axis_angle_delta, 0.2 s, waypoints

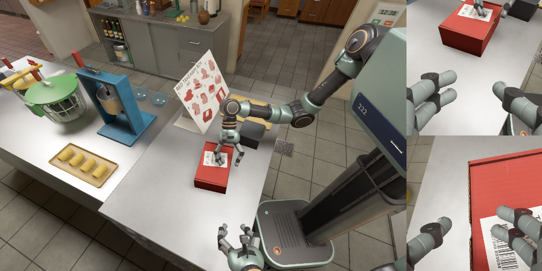R 481 -124 96, 4 61 -79, 94 -30 -18, 47, tips 0 -34 146, 12 33 147, -12 27 145. L 511 157 154, 5 -81 -59, -100 -6 -1, 40, tips 0 30 145, 12 -28 146, -12 -27 147. Base. Camera 610 310 796, -3 -65 -76, -100 7 -1

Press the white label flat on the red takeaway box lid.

right position: 3.1 -0.6 -0.2; rotation: -0.42 0.78 -0.46 0.2; gripper: 5.1; thumb: 0.0 0.0 0.0; index: 0.0 0.0 0.0; middle: 0.0 0.8 0.2
left position: 0.1 0.0 -0.1; rotation: 0.30 0.95 0.08 0.1; gripper: 4.0; thumb: 0.0 0.0 0.0; index: 0.0 0.0 0.0; middle: 0.0 0.0 0.0
base: 0.0 0.0 0.0
